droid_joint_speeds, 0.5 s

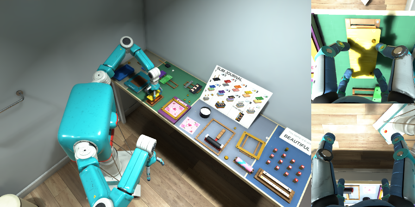R joints 90 84 -56 123 115 -102 -27, 352 -300 248, 1 -1 -100, 0 100 -1, 126, tips 0 -73 123, 72 0 123, 0 72 123, -72 0 123. L joints 100 82 -106 118 -81 66 -129, 404 342 69, 0 0 -100, -100 0 0, 70, tips 0 41 123, 42 0 123, 0 -43 123, -42 0 123. Torso joints 367. Base. Camera 379 -676 1194, 2 63 -77, 100 -4 -1

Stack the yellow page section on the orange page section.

[0.00, 0.00, 0.00, 0.00, 0.00, 0.00, 0.00, 0.00, 0.000, 0.000, 0.000, 0.000, 0.000, 0.000, 0.000, 0.000, 0.000, 0.000, 0.000, 0.000, -0.01, -0.01, 0.00, -0.01, -0.01, -0.01, -0.01, 0.56, 0.000, 0.000, 0.000, 0.000, 0.000, 0.000, 0.000, 0.000, 0.000, 0.000, 0.000, 0.000, 0.000, 0.000, 0.000, 0.000]
